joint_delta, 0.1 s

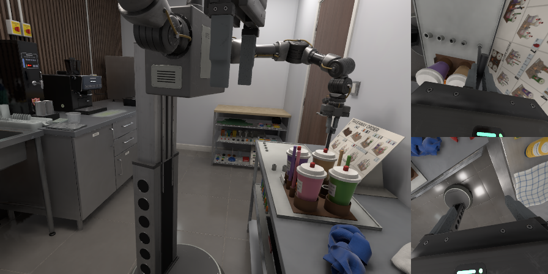R joints -9 124 11 117 -73 30 128, 372 -512 461, 0 0 -100, 0 -100 0, 110. L joints 97 33 -117 73 -69 12 54, 609 354 235, 0 -1 -100, 97 24 0, 13. Torso joints 903. Base. Camera 462 -822 463, -37 89 -27, 92 39 5

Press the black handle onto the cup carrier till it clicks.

R499500500499500500499500 L553497513539455521476487 B500500500
